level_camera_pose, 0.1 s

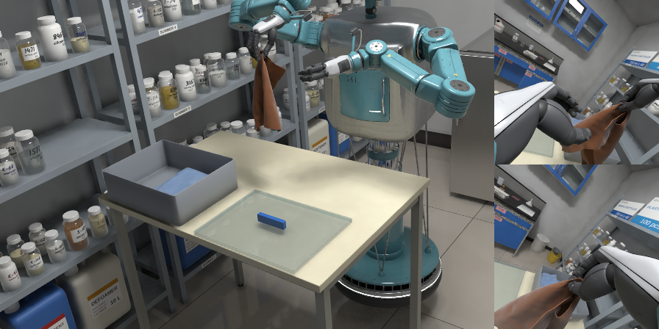R -17 505 1786, -26 95 -17, -88 -30 -37, 0, tips 16 43 122, 20 55 125, 4 53 124. L 120 556 1747, -88 22 43, 44 0 90, 35, tips 15 -22 124, 21 -72 126, 4 -72 126. Base. Camera 953, -5 44 90, 99 12 0
R496626696474595483412470463000t500500500i500500500m500500500 L530639687412522543544500590035t500500500i500500500m500500500 B500500500

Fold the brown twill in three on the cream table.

R494626697473595485410469468000t503523489i500482492m501494497 L529639688410517541541500591035
